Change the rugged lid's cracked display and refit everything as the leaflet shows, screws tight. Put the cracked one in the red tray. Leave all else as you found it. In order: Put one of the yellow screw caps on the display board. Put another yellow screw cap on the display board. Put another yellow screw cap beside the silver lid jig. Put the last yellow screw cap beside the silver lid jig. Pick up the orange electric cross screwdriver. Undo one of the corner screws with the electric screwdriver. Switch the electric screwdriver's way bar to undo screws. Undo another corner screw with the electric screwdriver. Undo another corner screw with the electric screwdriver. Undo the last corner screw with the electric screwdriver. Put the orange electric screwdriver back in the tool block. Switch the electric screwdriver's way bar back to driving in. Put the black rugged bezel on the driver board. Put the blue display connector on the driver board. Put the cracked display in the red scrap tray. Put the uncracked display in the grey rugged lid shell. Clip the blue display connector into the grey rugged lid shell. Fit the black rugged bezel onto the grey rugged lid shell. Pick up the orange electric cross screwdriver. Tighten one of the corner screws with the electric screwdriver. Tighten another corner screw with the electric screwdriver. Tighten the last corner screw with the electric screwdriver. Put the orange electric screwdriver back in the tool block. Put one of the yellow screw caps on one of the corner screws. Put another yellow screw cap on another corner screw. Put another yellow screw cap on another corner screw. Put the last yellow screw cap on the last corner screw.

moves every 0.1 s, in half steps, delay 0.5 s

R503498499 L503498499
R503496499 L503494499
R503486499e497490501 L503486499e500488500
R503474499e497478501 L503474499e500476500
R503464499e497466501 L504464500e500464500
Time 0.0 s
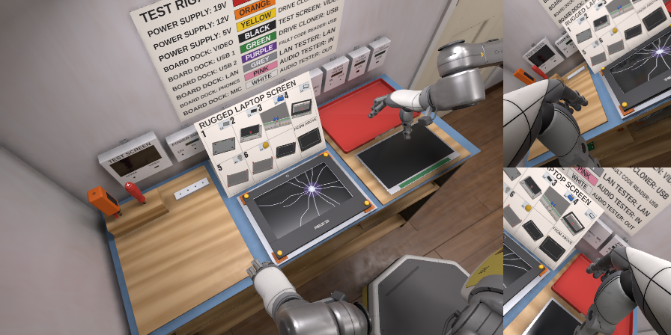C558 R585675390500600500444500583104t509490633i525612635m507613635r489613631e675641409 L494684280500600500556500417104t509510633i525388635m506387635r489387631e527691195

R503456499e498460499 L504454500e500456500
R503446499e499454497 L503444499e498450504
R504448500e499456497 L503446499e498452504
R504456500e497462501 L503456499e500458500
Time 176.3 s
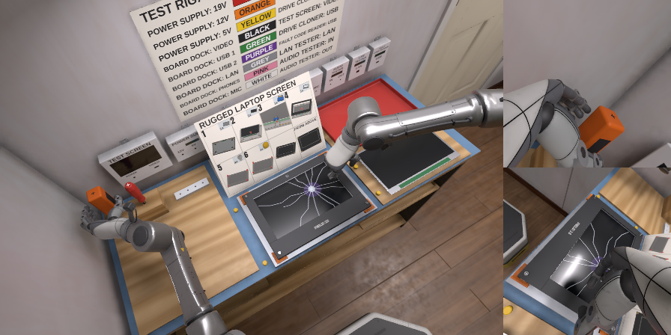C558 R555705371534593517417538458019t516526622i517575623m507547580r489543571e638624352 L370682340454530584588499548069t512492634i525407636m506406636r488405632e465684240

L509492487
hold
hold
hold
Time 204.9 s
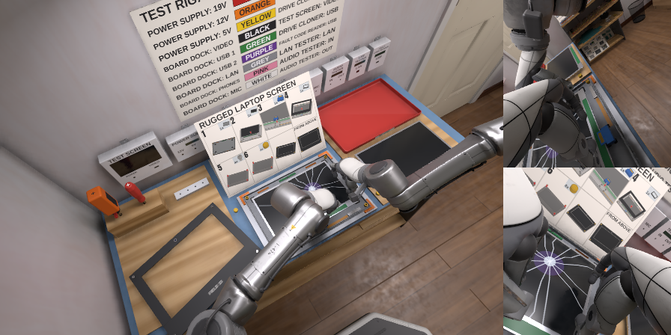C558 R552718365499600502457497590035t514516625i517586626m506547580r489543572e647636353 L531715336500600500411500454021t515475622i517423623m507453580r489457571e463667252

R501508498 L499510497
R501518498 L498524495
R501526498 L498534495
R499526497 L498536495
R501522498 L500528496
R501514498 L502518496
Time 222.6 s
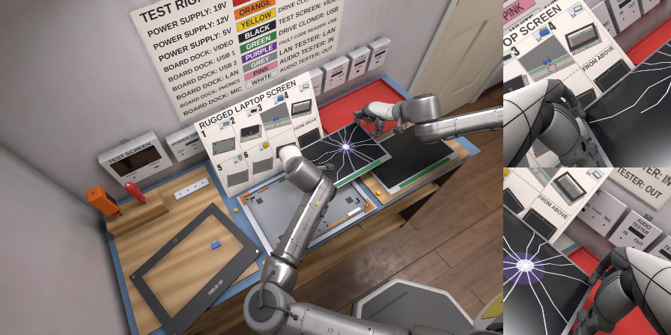C558 R581713417485599506437486577027t515521622i517580623m506547580r489543571e694664383 L514713383504599516526514405027t515480622i517419624m507453580r489456572e491678266

Lt501492499
hold
R498494495 L516494504
R509494500 L526494511
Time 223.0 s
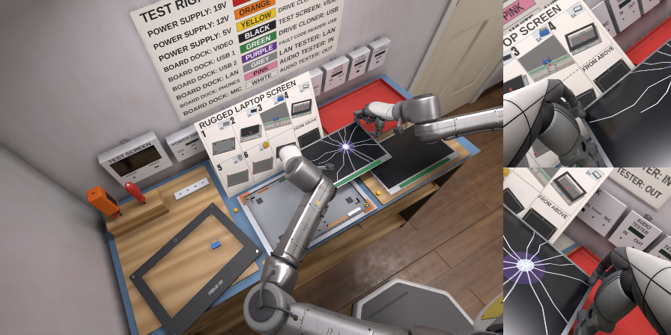C558 R581713418485599506437486577027t515521622i517580623m506547580r489543571e694664382 L514713383504599516526514405027t515480622i517419624m507453580r489456572e491678266

R524494510i500501500 L543494522
R549494523 L568496534t501494499
R568494534 L587494546501500498500
R580494540499504502500 L597494551
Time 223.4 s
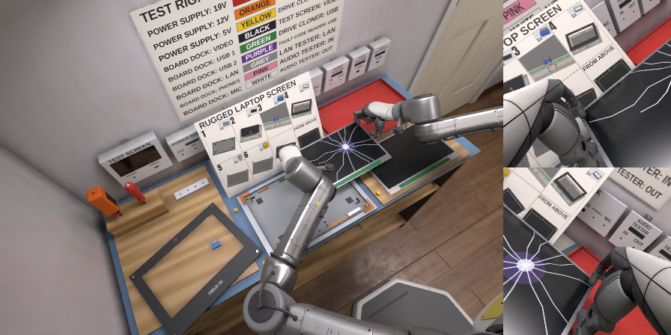C558 R581713418485599506437486577027t515521622i517580623m506547580r489543571e694664382 L514713383504599516526514405026t515478622i517419624m507453580r489456572e491678266

R582494541i500500501e557474489 L599494552502500501500t501494498
R580494540e553468489 L599494552
R580494540 L597494551
R580494540 L599492552501500498500e562502576
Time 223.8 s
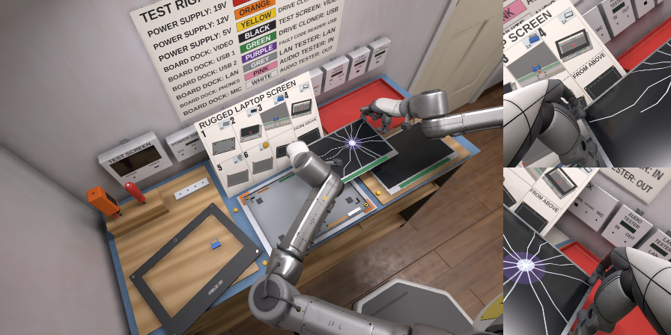C558 R592713424485599506437486577027t515521622i517581623m506547580r489543571e703662381 L525713389505599516526514404026t515479622i517420624m507453580r489456572e496681275

R576494545 L595494557e565496575
R563494557500504500500 L582494568503500499500e570490575
R543494571 L561494578
R509496581 L529496589
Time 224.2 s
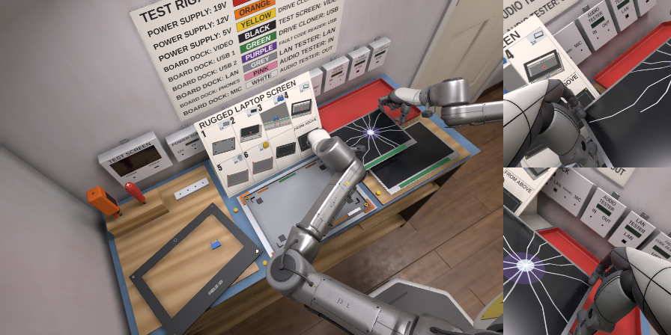C558 R610713434485599506438486577027t515521622i517581624m506547580r489543571e716655378 L543713400504599516525514404027t515479622i517420624m507453580r489456572e507684289

R482496585t501506499 L501496592
R465496583 L484496590
R461500577500502500500i499501499 L480500584
R462512566 L484512572503498499500t501494499
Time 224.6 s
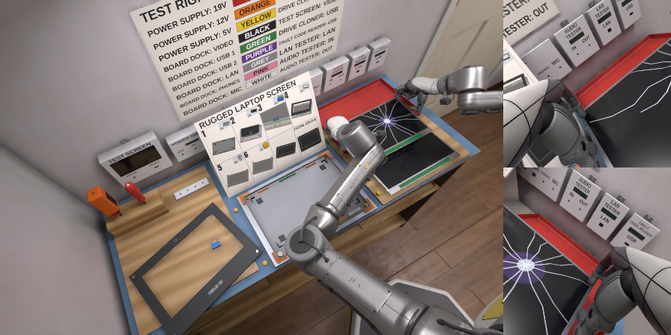C558 R626713447485599506439486578027t515521622i517581624m506547580r489543571e722650376 L558713414505599515524514404027t515479622i517420624m507453580r489456572e519681304

R469526552500502500500 L489526557
R478536527 L497536532501498498500
R484536505500504500500i500499500 L506536510
R489530495498504499500 L510530498501498498500
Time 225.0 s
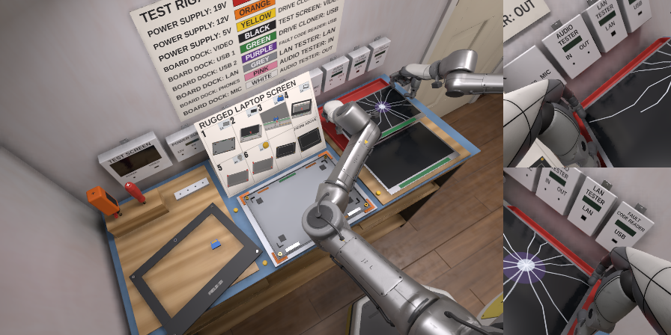C558 R623714464485599505439486578027t515521622i517581624m506547580r489543571e712650381 L555714431505599515524513404026t515479622i517420624m507453580r489456572e528676313

R488522492498502499500 L510522498499498497500
R490514493498502499500 L509512500
R491506496 L510504498
R493500496t501505499e479498505 L506500496
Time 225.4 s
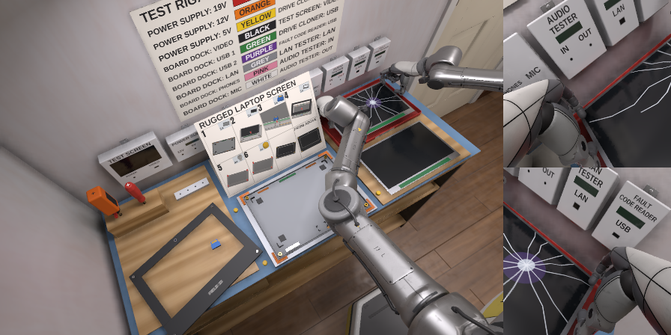C558 R620722474485599504439488578027t515521622i517581623m506547580r489543571e697654384 L552723441506599514524512404026t515479622i517420623m507453580r489456572e540673321

R495498497e486498502 L502498496
R499498497500500500500i500500501 L500498496
R501498498t501504500 L500498496t501497500
hold
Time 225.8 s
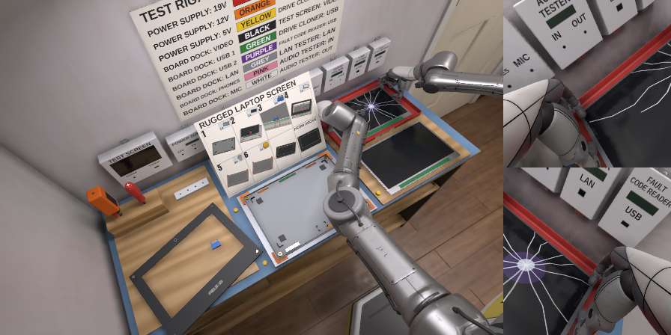C558 R620726474486599503439489579026t515522622i517581623m506547580r489543571e695656384 L552726441506599513524511404026t515479622i517419624m507453580r489456572e542674321

Rt500502500 Lt500499500
Rt500501500 Lt500501500
L499498497
R500494496t500500499 L499494497t500501500
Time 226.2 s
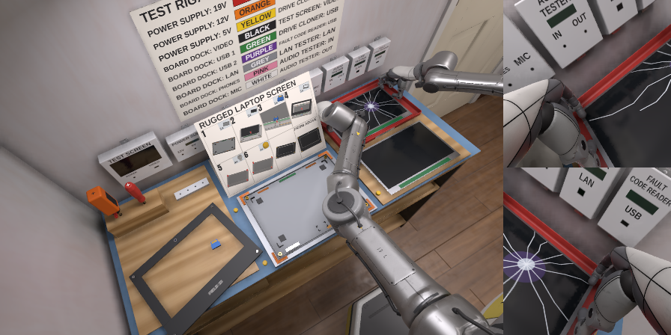C558 R620726474486599503439489578025t515523622i517581623m506547580r489543571e694655385 L551727440507599514525512404023t515476622i517419623m507453580r489456572e541674320

R500482496 L500480496t500502500e497486505
R500464496502500501500 L500464496502500501500e489482504
R501444494504500502500t500500499 L499446493504500502500t500502501e484480501
R506438483504500502500t500499501 L505440480504500502500
R519450454t500498501 L522452453t500501500
R535470426502500501500 L535472426502500501500
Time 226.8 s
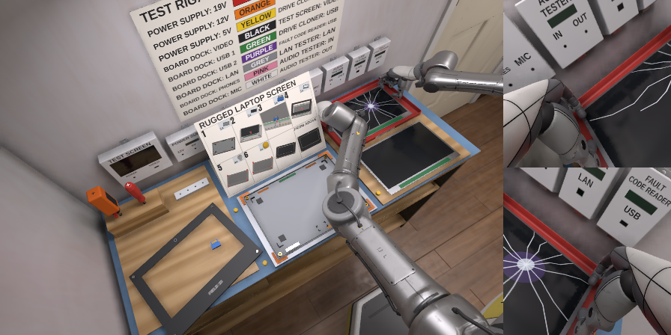C558 R620726474486599503439489579025t515523622i517580624m506547580r489543571e695655385 L551725440506599514525512404024t515477622i517419624m507453580r489456572e540674321

R546488409t500499500 L544488408
R549498402t500499500 L547498403e461542453
R548504401 L548504401498500499500e468538457
R548504401 L548506401e478536460
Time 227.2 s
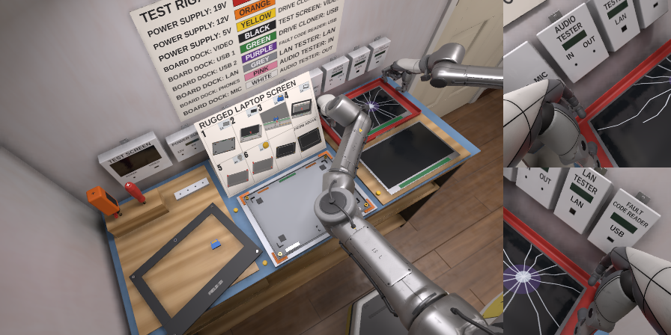C558 R622715470485599505439487578026t515522622i517581624m506547580r489543571e704649383 L553715436505599516525514404026t515479622i517419624m507453580r489456572e533673317

R548504401 L548504401e486536461
R549504404498498499500 L547504403e490534466
R547504407 L547504407e496534469
R541504418497498501500 L540504417e499528475
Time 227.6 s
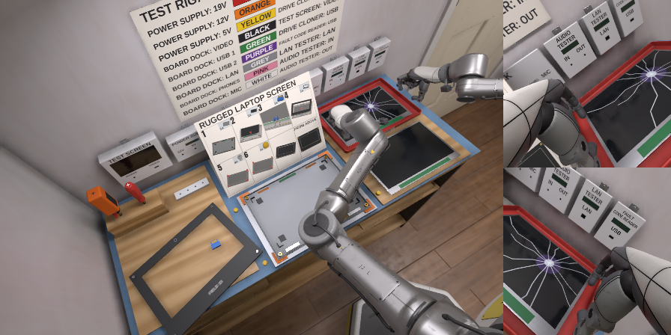C558 R632713451485599507440485578027t515521622i517581624m506547580r489543571e724649375 L563713417505598518525516405026t515479622i517419624m507453580r489456572e523682307

R529504438 L529504438e502520483
R517504462 L517504462e502510492
R507502481 L506502483498498499500
L501500494
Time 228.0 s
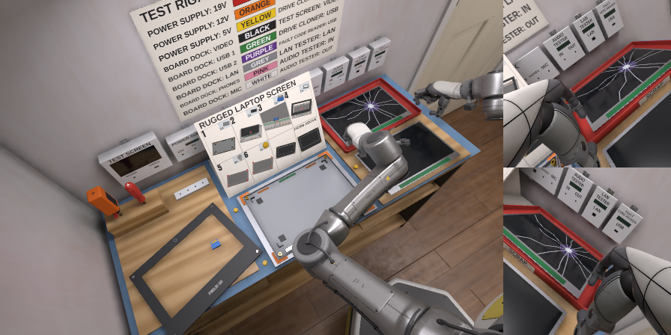C558 R642714432485599507439485578027t515521622i517581624m506547580r489543571e740646365 L573714397505598518525516405026t515479622i517419624m507453580r489456572e521690298

hold
hold
hold
hold
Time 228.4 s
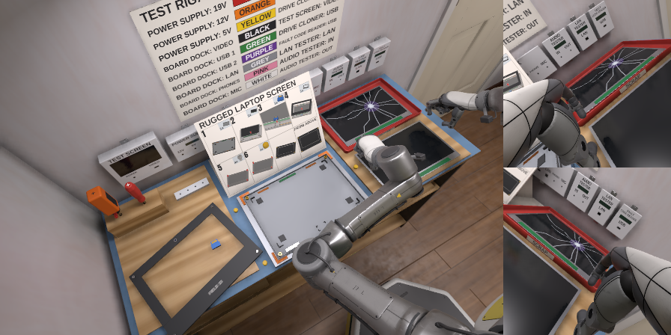C558 R646714423484599506439485578027t515521622i517581624m506547580r489543571e745644360 L578715388505598517526515405026t515479622i517419624m507453580r489456572e520693295

R499496497 L497500496
hold
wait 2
R496514494 L496512494
R495528493500498500500 L496528491
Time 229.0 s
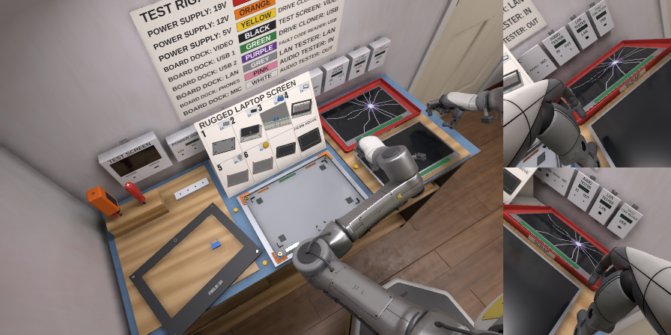C558 R646715423484599506439486578027t515521622i517581624m506547580r489543571e745644360 L578715388505598517526515405026t515479622i517419624m507453580r489456572e520693295

R495536493 L494536490499500502500
R495534493 L496532491
R496528494 L496526494500500500500
R498520495 L500518496
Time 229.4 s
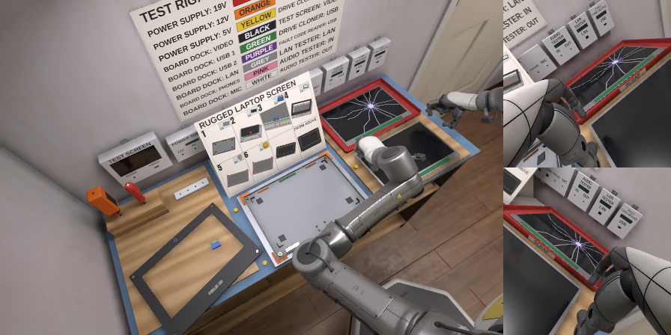C558 R646714423484599506439486578027t515521622i517581624m506547580r489543571e745644360 L577715388505598517526515405026t515479622i517419624m507453580r489456572e520693295

R499514497 L499514497
R499512497 L499514497
R499508497 L501508498
R497502496 L503502499
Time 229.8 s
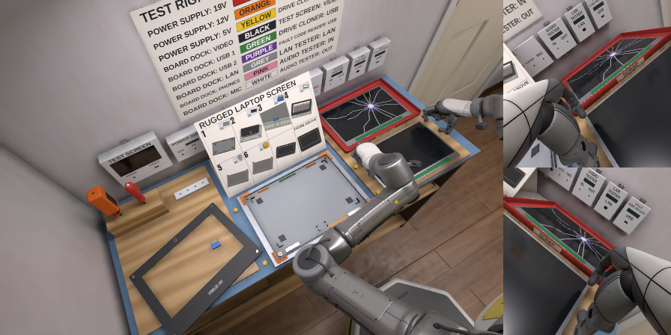C558 R645722422484599505438486577027t515521622i517581624m506547580r489543571e744650360 L576722386504599516526515405026t515479622i517419624m507453580r489456572e521697292

R494500495 L504498500
R490500493 L506498501
R490500493 L508498502
R490498493i500501500 L506498501e502494510
